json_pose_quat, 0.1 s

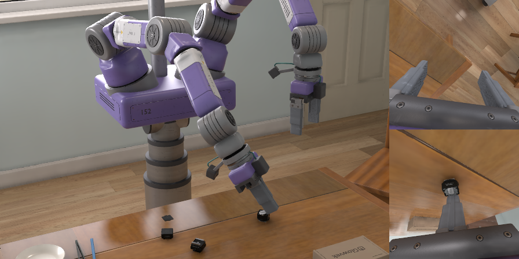R 691 -24 37, 40 40 -83, -71 71 0, 0. L 511 190 143, 0 0 -100, -50 87 0, 94. Camera 1715 -679 691, -85 39 -36, 42 91 -2
{"right": {"position": [0.691, -0.024, 0.037], "rotation": [0.273, -0.367, 0.882, 0.113], "gripper": 0.000}, "left": {"position": [0.511, 0.190, 0.143], "rotation": [0.001, 0.259, -0.966, -0.002], "gripper": 0.094}}

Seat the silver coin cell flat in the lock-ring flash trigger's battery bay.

{"right": {"position": [0.689, -0.025, 0.032], "rotation": [0.271, -0.367, 0.883, 0.112]}, "left": {"position": [0.512, 0.190, 0.142]}}
